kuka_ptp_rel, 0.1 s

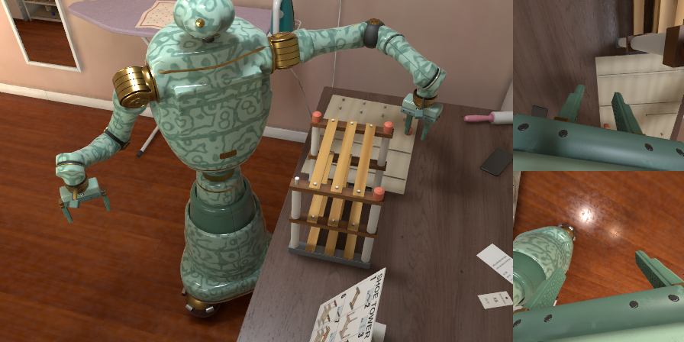R joints -24 11 56 133 141 164 74, 139 -479 121, 0 0 -100, 0 -100 0, 110. L joints 116 90 -110 94 125 -109 -20, 380 563 274, 0 -1 -100, -86 -51 0, 44. Torso joints 353. Base. Camera 1327 -349 1305, -67 26 -70, 38 92 -3

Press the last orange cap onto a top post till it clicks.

L: PTP_REL {A1 -1.11, A2 2.84, A3 -0.58, A4 -0.88, A5 -1.98, A6 2.41, A7 -4.68}
